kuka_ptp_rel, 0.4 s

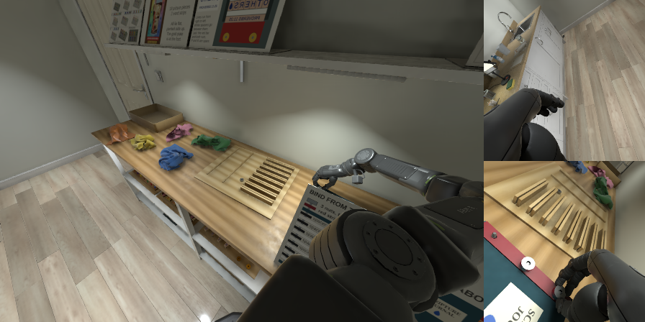R joints 99 121 -117 81 125 -51 -70, 167 -669 63, 0 0 -100, 98 22 0, 8, tips 12 40 123, 25 65 125, 6 60 124, -10 43 56, -22 42 51. L joints 98 94 -59 141 83 -105 70, 275 380 344, 0 0 -100, -87 -50 0, 96, tips 15 12 123, 21 -106 124, 4 -106 125, -13 -107 122, -28 -104 102. Torso joints 375. Base. Head -43 39. Camera 51 -61 620, 57 -53 -62, -68 -73 0

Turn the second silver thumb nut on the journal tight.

R: PTP_REL {A1 0.15, A2 -0.05, A3 -0.08, A4 -0.15, A5 0.12, A6 -0.17, A7 -0.25}
R: GRIP(12.3)
R: SET_thumb({thumb_x -14.8, thumb_y -26.7, thumb_z 11.4})
R: SET_index({index_x 3.9, index_y 18.0, index_z 5.3})
R: SET_middle({middle_x 0.7, middle_y 11.3, middle_z 4.1})
